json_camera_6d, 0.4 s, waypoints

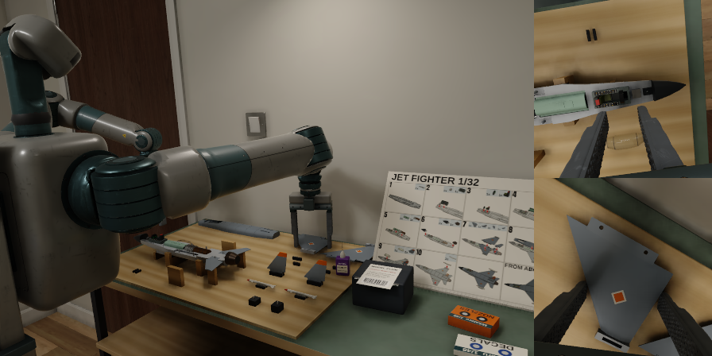R 146 209 1367, 7 98 20, 97 -1 -26, 95. L -352 136 1368, 6 98 20, -81 -7 58, 40. Base. Camera 1315, -6 -98 -20
{"right": {"position": [0.146, 0.209, 1.367], "rotation": [0.250, -0.211, 0.945, 0.966, -0.011, -0.259], "gripper": 0.095}, "left": {"position": [-0.352, 0.136, 1.368], "rotation": [-0.579, 0.199, -0.791, -0.813, -0.069, 0.578], "gripper": 0.040}, "base": [0.000, 0.000, 0.000]}

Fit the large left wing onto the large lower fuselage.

{"right": {"position": [0.132, 0.189, 1.356], "rotation": [0.251, -0.211, 0.945, 0.966, -0.011, -0.259], "gripper": 0.093}, "left": {"position": [-0.375, 0.134, 1.384], "rotation": [-0.579, 0.199, -0.791, -0.813, -0.069, 0.578], "gripper": 0.040}, "base": [0.000, 0.000, 0.000]}
